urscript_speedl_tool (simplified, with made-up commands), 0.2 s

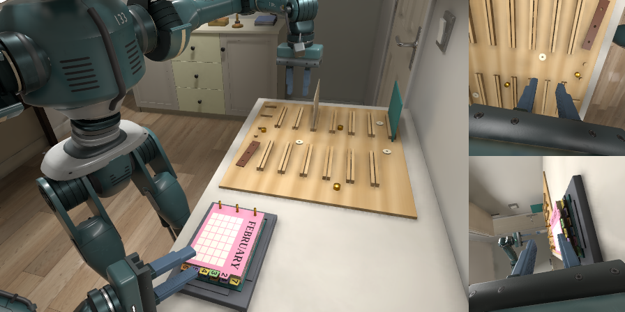R -103 444 340, 76 14 64, -5 99 -15, 37. L 155 355 833, 0 100 -2, -91 1 41, 32. Base. Camera 521, -3 56 83, 100 6 0

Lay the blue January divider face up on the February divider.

right: speedl(in_tool([0.042, -0.049, -0.108, 0.00, 0.00, 0.00]), a=5)
right: rq_move(163)
left: speedl(in_tool([-0.284, -0.026, 0.014, -0.04, 0.00, -0.25]), a=5)
left: rq_move(180)
set_base([0.000, 0.000, 0.00])
